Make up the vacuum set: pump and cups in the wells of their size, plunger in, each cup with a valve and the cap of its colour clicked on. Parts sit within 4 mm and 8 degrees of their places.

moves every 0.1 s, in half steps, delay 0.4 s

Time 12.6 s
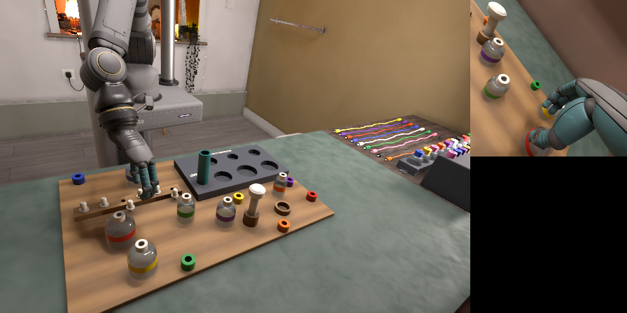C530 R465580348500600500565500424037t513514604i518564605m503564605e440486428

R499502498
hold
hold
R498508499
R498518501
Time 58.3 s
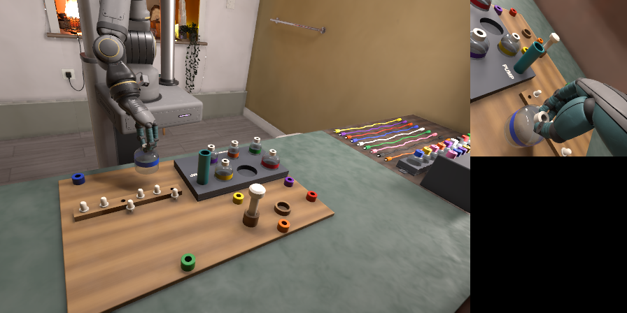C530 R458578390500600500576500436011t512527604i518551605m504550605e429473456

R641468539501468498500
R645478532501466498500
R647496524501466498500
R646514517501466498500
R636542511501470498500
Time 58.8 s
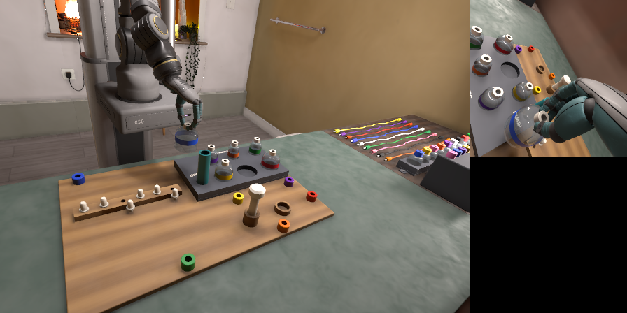C530 R482566400499600500588500453011t512527604i518552605m504550605e427472464

R619570504501474498500
R589586498501482498500
R556590498500488500500
R528572497
R511544497
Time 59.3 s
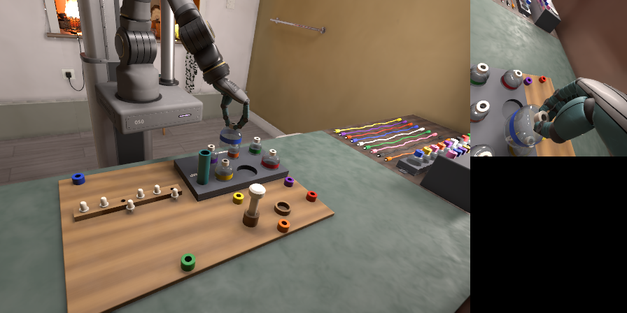C530 R510566405500600500596500473011t513527604i518552605m504550605e438474454

hold
R501506498
hold
hold
R498500499501500498500
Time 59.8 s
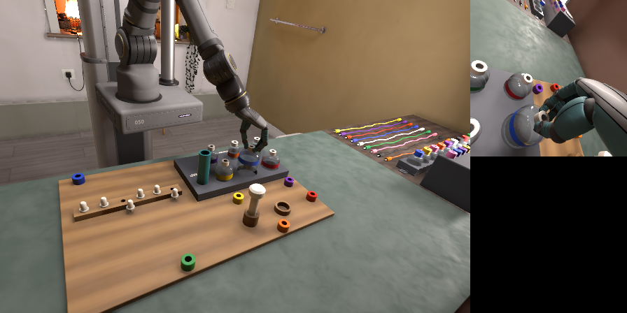C530 R522581405499600500598501482011t512528604i518552605m504550605e450481442

R498504499500500494500
R497508497500500492500
R497512497e495504486
R497512497
R499514498
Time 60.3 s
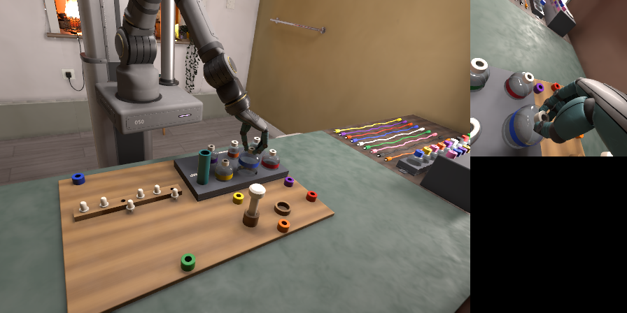C530 R522581405500600500598500482011t513527604i518552605m504550605e450481442

R499514498
R499516498
R500514500
R500514500
R500514500
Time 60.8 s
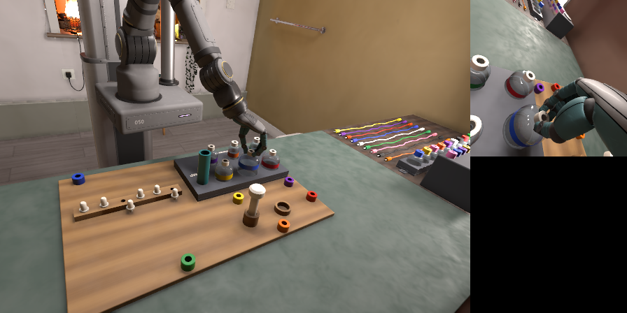C530 R522584405503600500598497482011t513528604i518552605m504550605e449482439

hold
hold
hold
hold
Rt503516495m500496498
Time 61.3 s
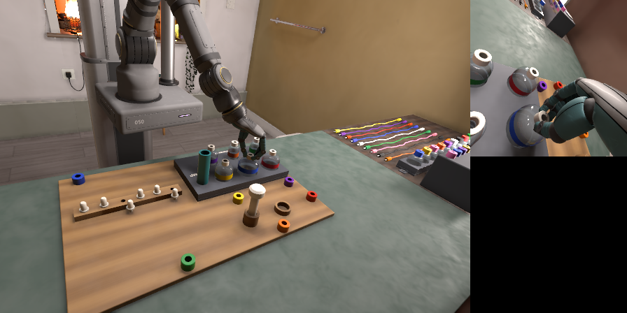C530 R522587405503600500598497482011t513528604i518552605m504550605e450483437

R500500500500502500500t501507498i499494498m500498499
Rt500499500i500501500m500501500
hold
R499500498501502498500t500499500i500502500m500502500
R499500498501504498500t500498500i500502500m500502500
Rt500496500i500504500m500504500
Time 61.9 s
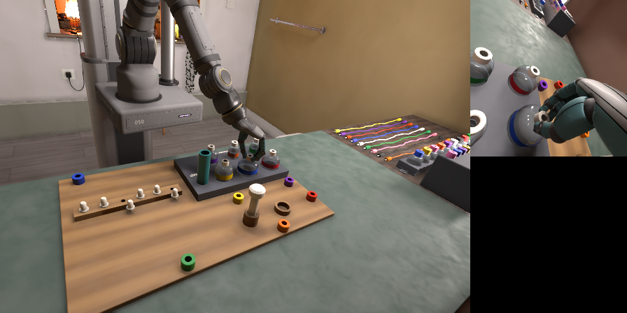C530 R522587405503600500598497481012t513527604i518552605m503550605e450484436

R501496498t500490500i500509500m500511500
R501478496t500487500i500513500m500515500
R501458488500502500500
R500444459499506502500
R500442428499512502500
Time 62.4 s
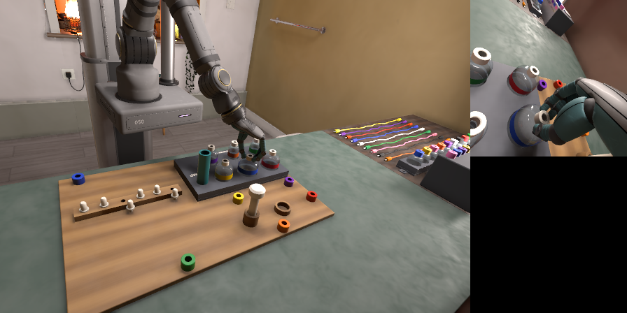C530 R522587405504600500598496480019t512523604i518556606m503554605e449484436

R502448397501516504500i499500500
R502458381501518504500
R503468371501520504500
R503476369499520502500
R503486369499520502500
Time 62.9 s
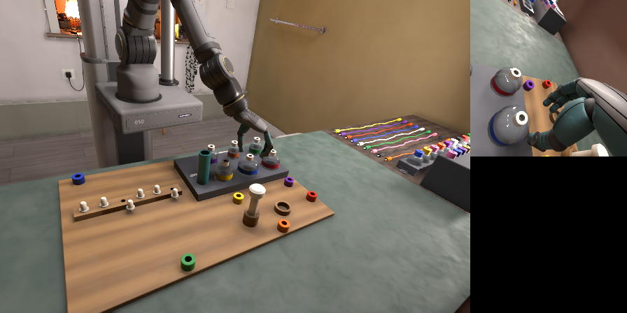C530 R522579398504600500597496476044t512511604i518568606m503568605e449482440

R504496375499520502500
R502510397499516502500
R501520424499512502500
R499518454
hold
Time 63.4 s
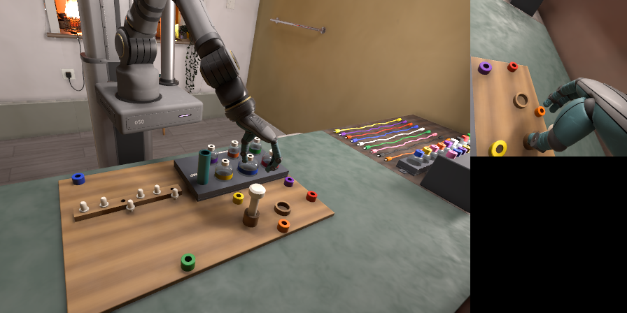C530 R523574373501600500593499464044t512511604i517567606m503568605e455487435

hold
hold
hold
R500510500
R500520500
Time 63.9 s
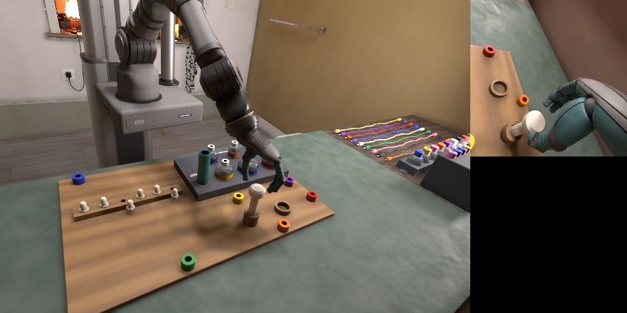C530 R523576361500600500591500458044t512511604i517567606m503568605e460495428

R498526499
R498526499
hold
hold
hold
hold
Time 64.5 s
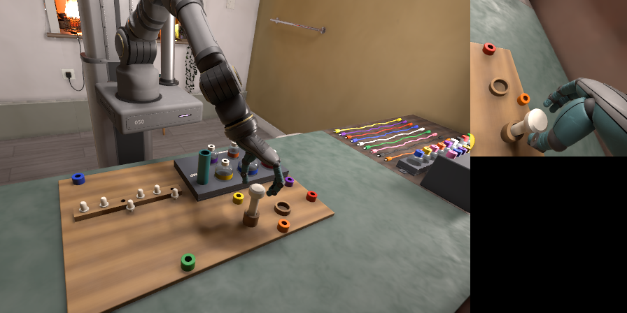C530 R523579361500600500591500458044t512511604i517567606m503568605e460496427

R501500498
hold
hold
Rt501503501i500497500m500498501
Rt501509501i500491500m500492501
Rt500506500i500494500m500494500
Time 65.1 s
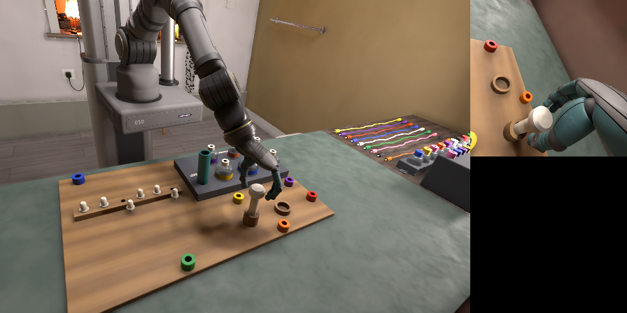C530 R523581361500600500591500458044t512511604i517567606m503568605e460497426

Rt500507499i500496499m500498499
Rt501513497i500492498m500496499
Rt502519495i500487497m500495499
R500496500m500494499
R498476499t502517496i499486497m500495499
R498452501i499485497
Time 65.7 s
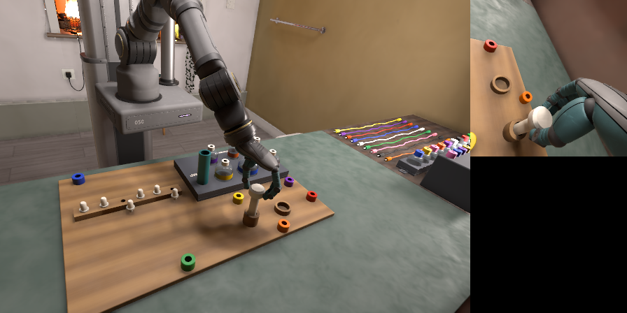C530 R523581361500600500591500458032t513517605i517562606m503562605e460497426

R495420503
R490398508t502518495e489460541
R472390522
R453394539
R432408557
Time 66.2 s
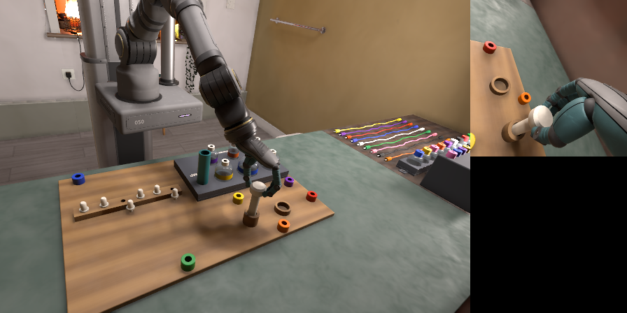C530 R523578361500600500591500458028t513520604i518561605m503559605e460496427

R418422568
R410438574
R405450579
R403466580
R407480579
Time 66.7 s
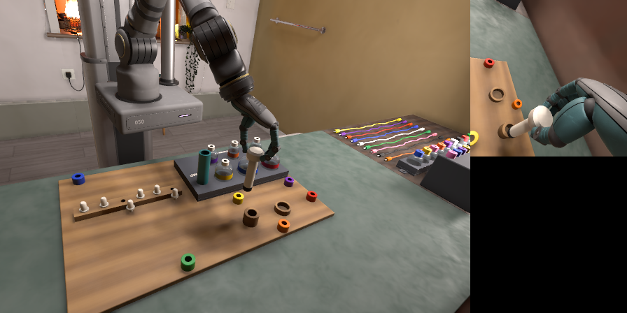C530 R517559366500600500591499458028t513520604i518561606m503559605e454485437

R424500563
R445516546
R466520526
hold
hold
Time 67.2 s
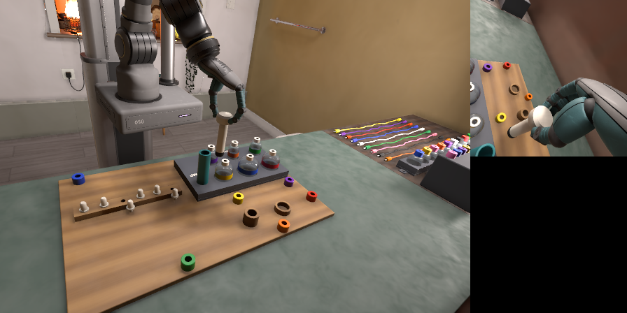C530 R499549380501600499590499457028t513520604i518561606m503559605e438474452

R498502499
hold
hold
R499502498
R497504495501500496500
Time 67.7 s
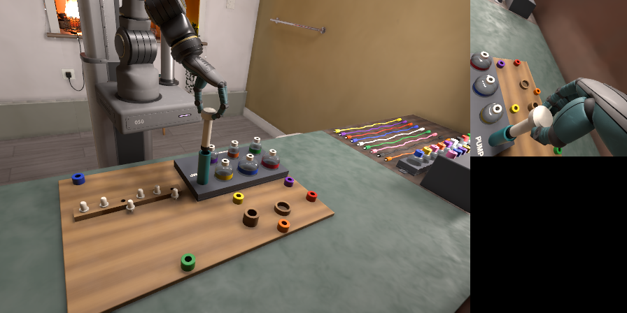C530 R492552387500600500591500458028t513520604i518561606m503559605e432473457

R497508495
R497510495499500496500
R499514498
R501514498501500498500
R500516500
R500514500
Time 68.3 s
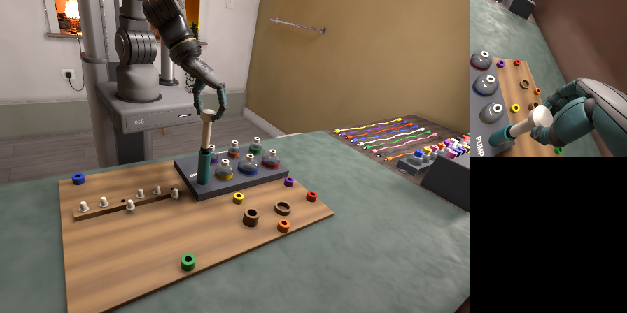C530 R492553386502600500591499458028t513520604i518561606m503559605e433473457

R500512500t503517495i499486496
hold
hold
hold
hold
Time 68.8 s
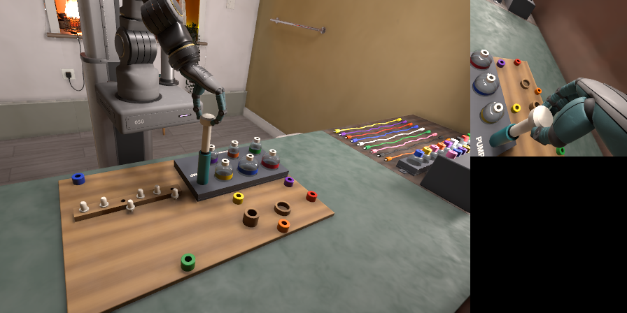C530 R492555386503600500591498458028t513520604i518561606m503559605e433473456

R501510498
R501520498
R500534500
R500542500
R498552499
R499556498
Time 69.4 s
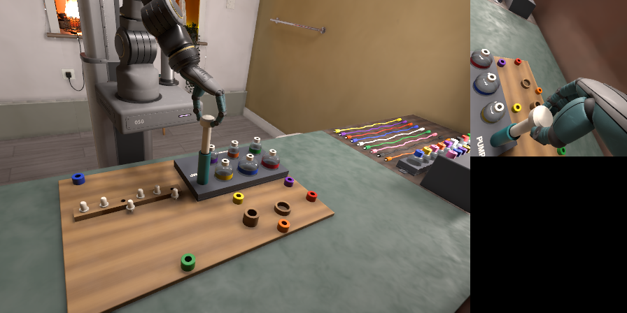C530 R492556386503600500591498458028t513519604i517561605m503559605e434473455

R499558498
R501556498
R500552500
R500546500
R498538499
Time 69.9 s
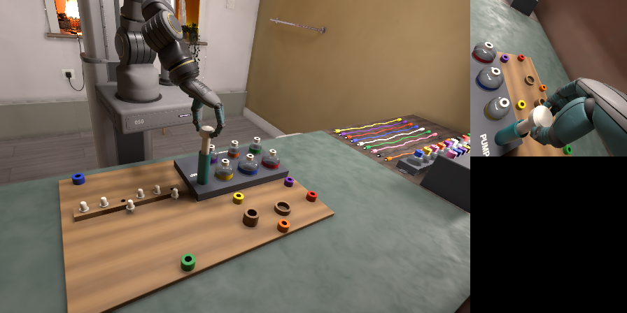C530 R492564386503600500591498458028t513519604i517561605m503559605e437474452

R501528498
hold
hold
R500504500
R500500500
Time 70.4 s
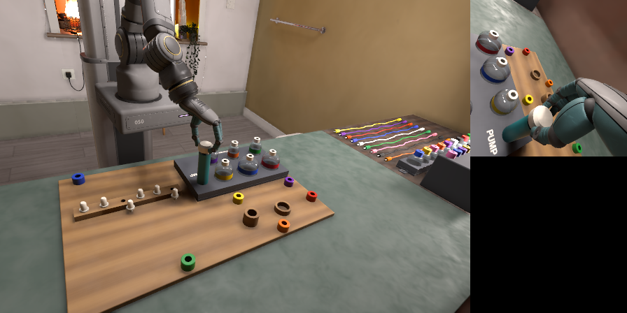C530 R492574386503600500591498458028t513519604i517561605m503559605e440476448

hold
R499500498t501517496m501496498
hold
hold
hold
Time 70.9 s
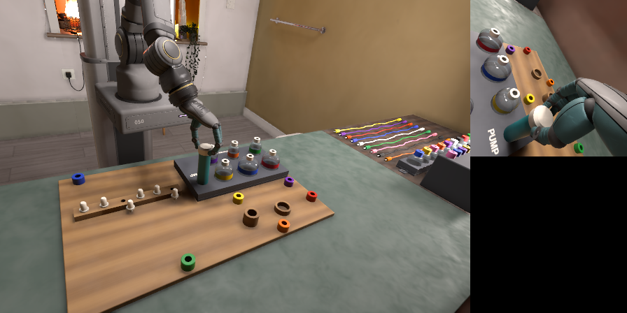C530 R492575386503600500591498458028t513519604i517560605m503559605e441476447

R501500498500502500500t501509499i500493499m500498500
Rt501500500i500500501m499500500
Rt500499500i500501500m500501500
R501502498500502500500t500499500i500502500m500502500
Rt500498500i500502499m500502500
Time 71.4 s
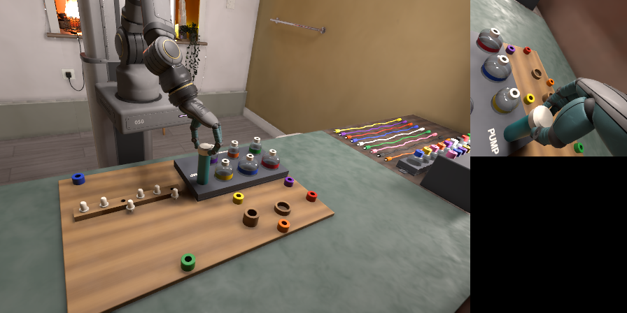C530 R492575386503600500591498458028t513519604i517560605m504559604e440476447

R500500500500504500500t500498500i500503500m500503500
Rt500493500i500506500m500506501
R498494499t500494500i500504500
R497474497500502500500t500496500m500505501
R490454489500504500500
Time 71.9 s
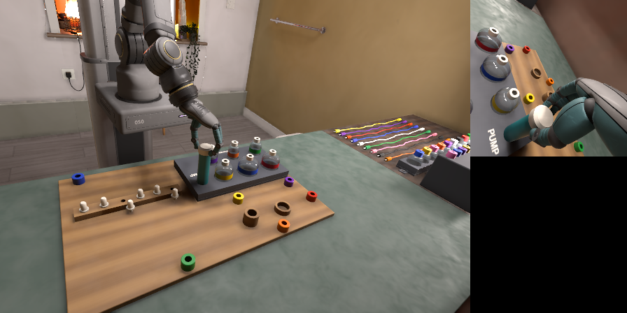C530 R492575386503600500590498456033t513517604i517563605m503561604e441476447

R469456469499514502500
R445478449499526502500
R432524437501532504500
R433568439501530504500
R445604449501524504500
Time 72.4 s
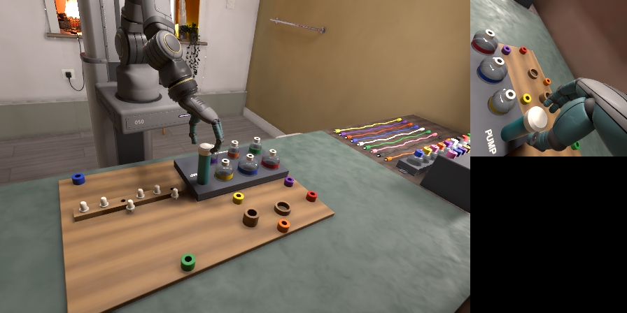C530 R491571385503600500589498454044t513511604i517567605m503567605e439476449

R458620462499518502500e538542419
R473614476
R483594487
R491560494
hold
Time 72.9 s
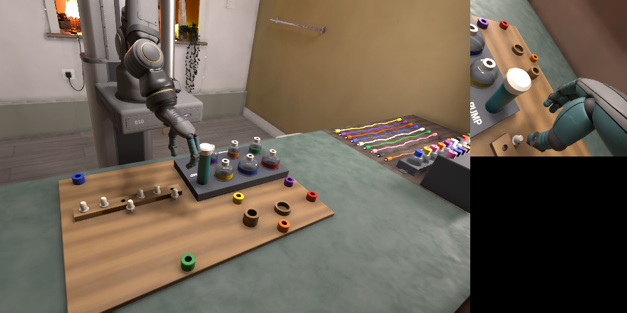C530 R480579375501600500579500439044t513511604i517567605m503568605e440477444

hold
R500504500
hold
hold
R500510500
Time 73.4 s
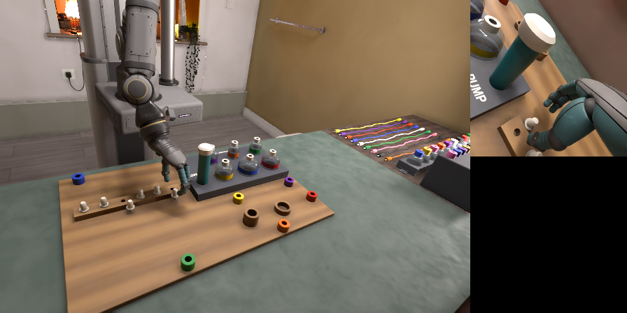C530 R477594373500600500577500436044t513511604i517567605m503568605e445484433

R500520500
R500524500
R501522498
R500516500
hold
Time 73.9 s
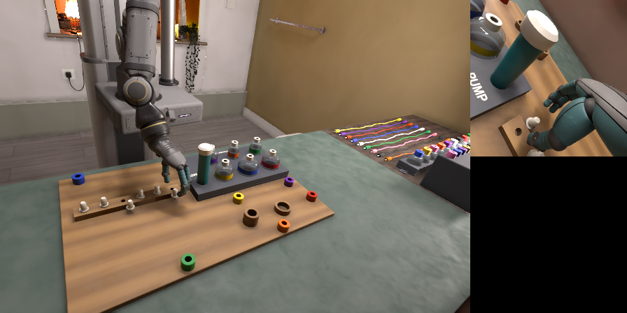C530 R477595373500600500577500436044t513511604i517567605m503568605e446484432

hold
hold
hold
Rt500504500i500497500m500497500
R501500498t500506500i500495500m500495500
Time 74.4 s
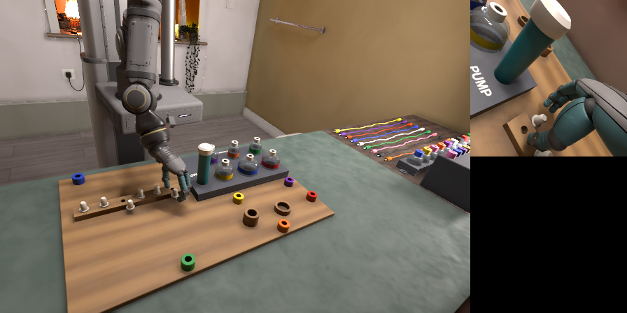C530 R477598373500600500577500436044t513511604i517567605m503568605e447487430

Rm500495500
Rt500505500i500495500m500495500
Rt500504500i500495500m500495500
Rt500504500i500495500m500495500
Rt500504500i500495500m500494500
Rt500504500i500495500m500494500
Rt500504500i500495500m500494500
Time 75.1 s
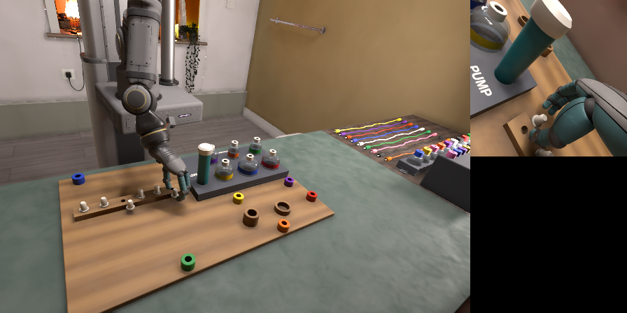C530 R477598373500600500577500436033t513517604i517563605m503562605e447487430

Rt500504500i500495500m500494500
Rt500504500i500495500m500494500
Rt500504500i500495500m500494500
Rt500505500i500495500m500494500
Rt500505500i500495500m500494500
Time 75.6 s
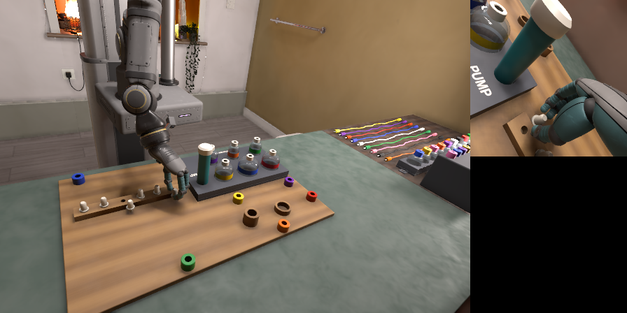C530 R477598373500600500577500436020t513522605i517555605m503554606e447487430

Rt499505500i500495500m500494500
Rt500502499i500498499m500499499
Rt500506498i500496498m500499498
Rt501508497i500495497
R500496500t501509497i500494498m500498499
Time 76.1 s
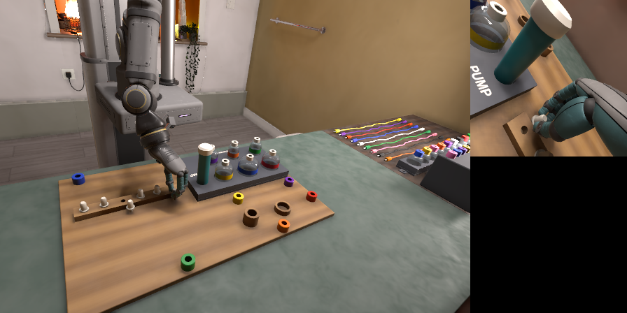C530 R477598373500600500577500436007t513527605i517549606m503546606e447487430

R509476498500498500500
R522452495500496500500i499493498
R556438492500492500500
R590434488500486500500i499492497
R618438490500482500500t501508498
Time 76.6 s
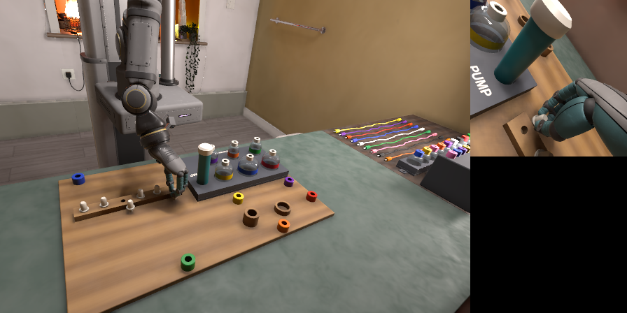C530 R477598373500600500577500436004t513529604i518548605m503544605e447487430

R634446494500478500500
R641454508500476500500
R643460523500474500500t502509497
R640464543500474500500
R633468561500472500500t502510497i499492497
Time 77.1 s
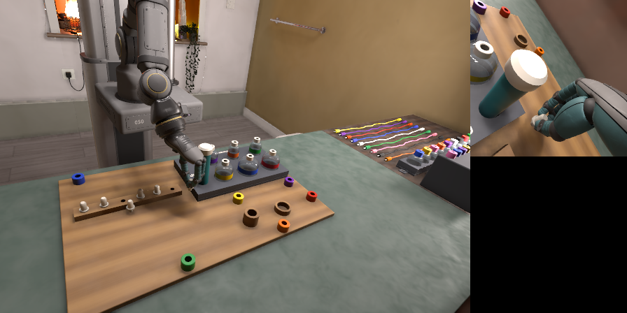C530 R489588371500600500581500442003t513529604i518548605m503543605e448484434

R621472581500472500500
R607476598500470500500
R592480615500472500500i499491497
R577484625501472498500e514488549
R562490634501474498500t502510497e505484551
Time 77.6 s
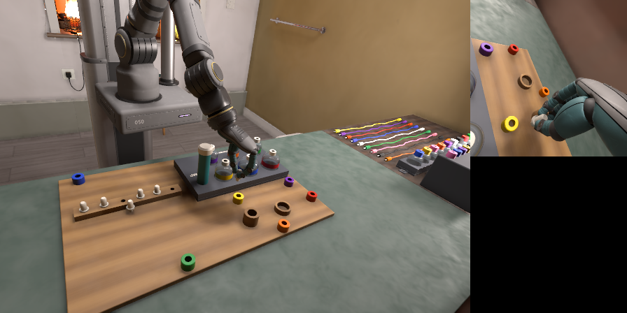C530 R516580376500600500590500456003t513530604i518548605m503543605e457487438

R548496632501476498500
R534506616500480500500
R522512590500486500500
R510514556
R505508528502496501500
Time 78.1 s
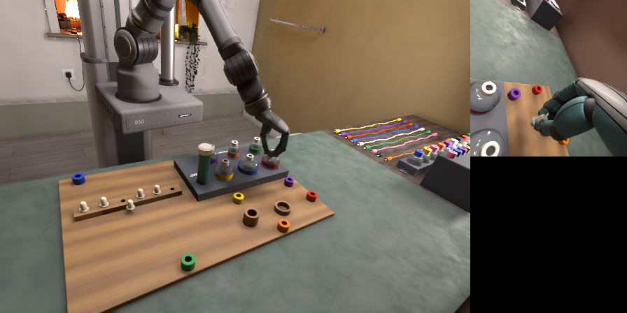C530 R534577398500600500597500474003t513530604i517548606m503543605e461485446

hold
hold
hold
hold
R499502498501500496500
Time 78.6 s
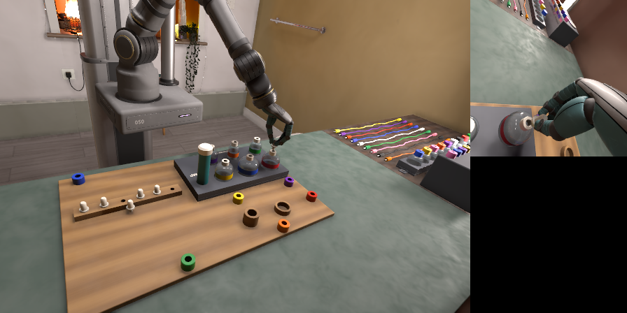C530 R539578415500600500599500483003t513530604i517548606m503543605e461484451

R497504497503500490500
R497506497503500488500
R497508497503500490500
R498512499
R499514498
R499516498
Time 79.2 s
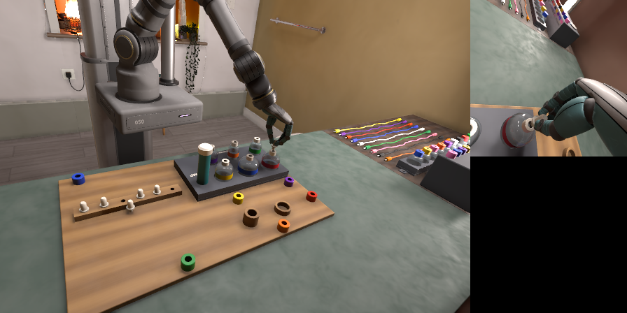C530 R539579416501600501599499484003t513530604i517548606m503543605e461484450

R499514498
R498512499
Rt501510497i500490496m500499500
hold
hold
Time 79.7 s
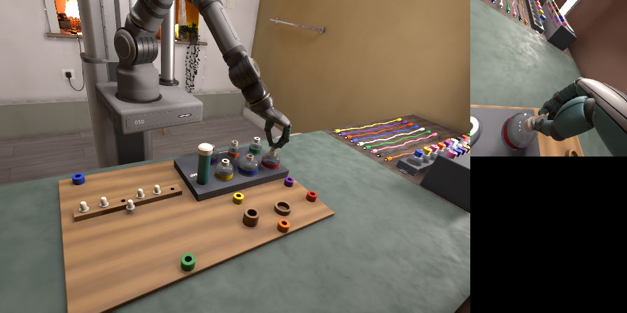C530 R539581415505600502599495484003t513530604i517548606m503543605e460484446

hold
Rt501506498i499494498
Rt500501500i500499500m501500500
Rt500499500i500501500m500501500
Rt500498500i500502500m500502500
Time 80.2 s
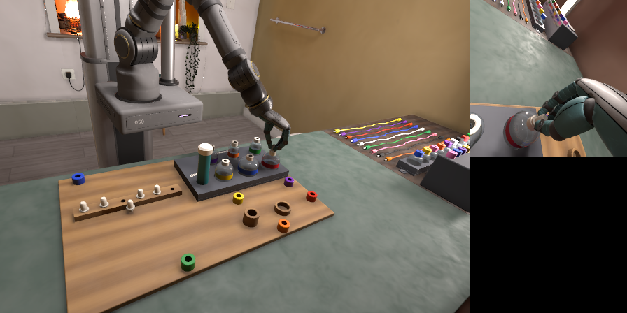C530 R539583415505600502599495484003t513530604i518547605m503543605e460485445

Rt500498500i500502500m499503500
Rt500497500i500503500m500503500
Rt500493500i500507500m500511500
Rt500493500i500508499m500512500
Rt500495500
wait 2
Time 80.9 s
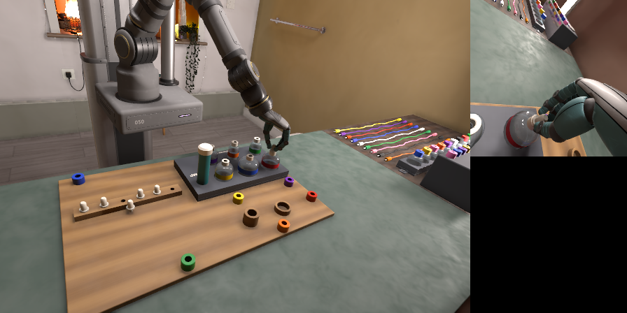C530 R539583415505600502599495484009t512527604i518550606m503546605e460485445

hold
R500488500
R499464498
R486438490500502500500
R453424473499508502500
R421424455501516502500
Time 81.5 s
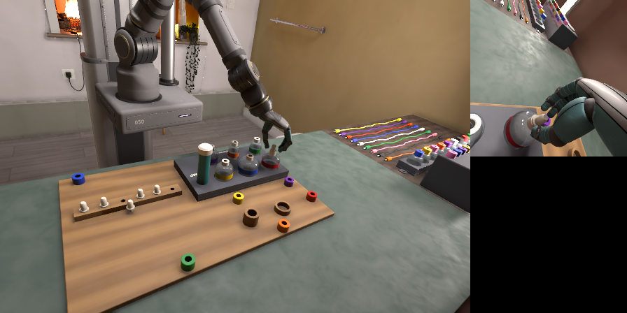C530 R539583415505600502599495484025t512520604i518558605m503558605e460485445

R394434439501520502500
R380448429501524502500
R373462425501524504500
R369472423499526504500
R367482422499526504500
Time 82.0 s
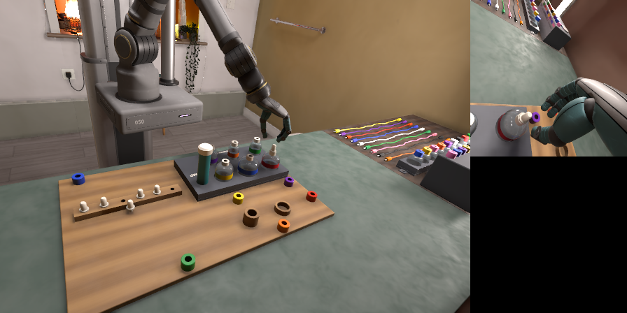C530 R534572412505600501598495481025t512520604i518558605m503558605e454480450

R365492422499526504500
R367502422501526504500
R367514424501524504500
R369528424501524504500
R374544428499524504500
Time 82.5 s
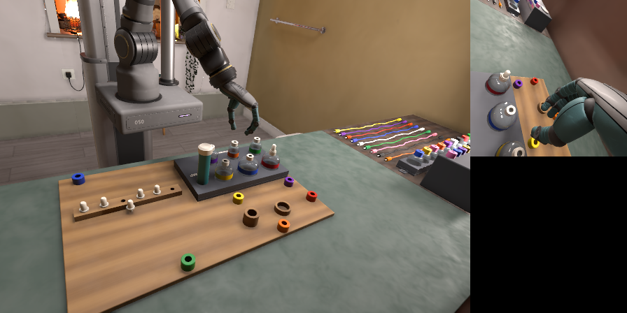C530 R510565398504600501594497465025t512520604i518558605m503558605e441475454

R382564430499524504500
R394582437499522502500
R412604448499518502500e535534422
R433612462499512502500
R459606477499508502500
